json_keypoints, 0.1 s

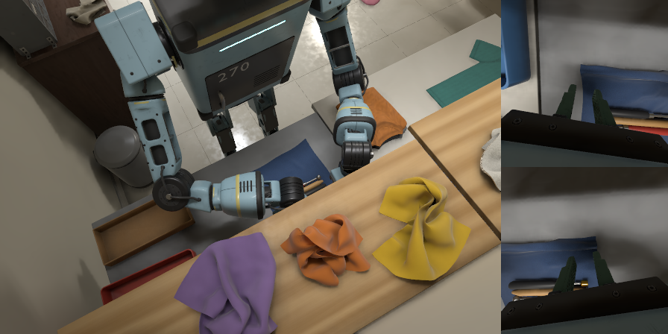R 465 -67 52, 17 0 -99, 15 -99 3, 30. L 455 145 51, 18 0 -98, -16 -99 -3, 30. Base. Camera 610 -234 1045, -35 13 -93, 47 88 -6
{"right": {"points": [444.2, -66.6, 170.7, 460.9, -41.7, 51.8, 468.5, -91.5, 53.1]}, "left": {"points": [433.4, 145.3, 169.4, 450.7, 120.4, 50.6, 458.6, 169.4, 51.9]}, "base": [0.0, 0.0, 0.000]}

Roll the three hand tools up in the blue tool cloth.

{"right": {"points": [455.9, -70.3, 164.6, 476.6, -45.8, 46.2, 477.2, -96.1, 46.6]}, "left": {"points": [453.6, 130.4, 163.5, 473.7, 105.9, 45.1, 474.8, 155.6, 45.4]}, "base": [-0.2, 0.0, 0.000]}
